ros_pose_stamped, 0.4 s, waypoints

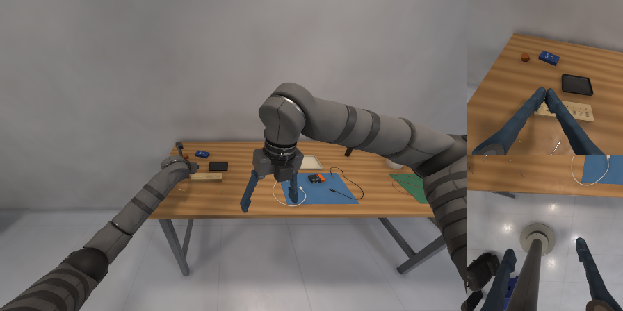R 399 -115 272, 0 0 -100, 17 -99 0, 124. L 769 167 98, 80 -4 -60, -5 -100 0, 0. Camera 107 -4 642, 80 -4 -59, -5 -100 0
right_pose: {position: {x: 0.3995, y: -0.1148, z: 0.2722}, orientation: {x: -0.997, y: -0.083, z: 0.000, w: 0.000}}
right_gripper: {position: 0.1240}
left_pose: {position: {x: 0.7686, y: 0.1665, z: 0.0983}, orientation: {x: 0.895, y: -0.022, z: 0.445, w: 0.010}}
left_gripper: {position: 0.0003}

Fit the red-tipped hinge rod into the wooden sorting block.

left_pose: {position: {x: 0.7703, y: 0.1664, z: 0.0802}, orientation: {x: 0.895, y: -0.022, z: 0.445, w: 0.009}}
left_gripper: {position: 0.0004}
